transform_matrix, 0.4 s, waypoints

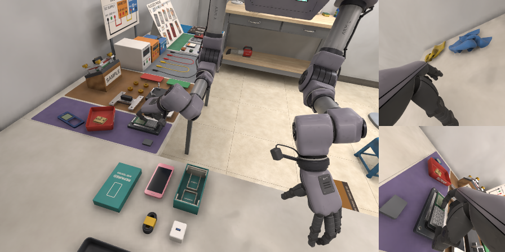R 342 -370 25, -27 -4 -96, -14 -99 8, 27, tips 15 17 108, 24 76 110, 5 44 74, -11 40 66, -27 37 60. L 619 152 97, 1 0 -100, -83 -55 -1, 96, tips 15 12 123, 26 -105 124, 5 -106 125, -16 -106 122, -40 -102 103. Base. Camera 942 -80 585, -74 -17 -65, -29 96 8
right matrix: 0.953 -0.137 -0.271 0.342 -0.153 -0.987 -0.042 -0.370 -0.262 0.082 -0.962 0.025; gripper: 0.027; thumb: 0.015 0.017 0.108; index: 0.024 0.076 0.110; middle: 0.005 0.044 0.074; ring: -0.011 0.040 0.066; little: -0.027 0.037 0.060
left matrix: 0.551 -0.835 0.010 0.619 -0.835 -0.551 -0.002 0.152 0.007 -0.007 -1.000 0.097; gripper: 0.096; thumb: 0.015 0.012 0.123; index: 0.026 -0.105 0.124; middle: 0.005 -0.106 0.125; ring: -0.016 -0.106 0.122; little: -0.040 -0.102 0.103
base: 0.000 0.000 0.000

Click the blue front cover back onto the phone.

right matrix: 0.958 -0.059 -0.282 0.349 -0.079 -0.995 -0.060 -0.400 -0.277 0.080 -0.958 0.048; gripper: 0.032; thumb: 0.015 0.013 0.110; index: 0.024 0.079 0.112
